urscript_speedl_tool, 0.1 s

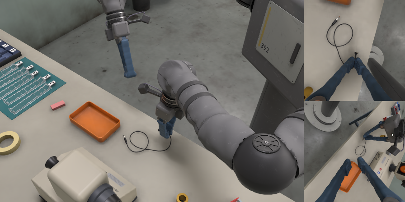R -78 617 736, 21 82 -53, 26 -57 -78, 20. L 40 737 583, -8 99 6, 59 0 81, 1. Camera 781, -1 71 70, 100 1 0

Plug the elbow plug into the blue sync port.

speedl(in_tool([0.000, 0.000, 0.000, 0.00, 0.00, 0.00]), a=5) # right
rq_move(215) # right
speedl(in_tool([0.017, -0.013, -0.068, -0.15, 0.60, 0.41]), a=5) # left
rq_move(255) # left
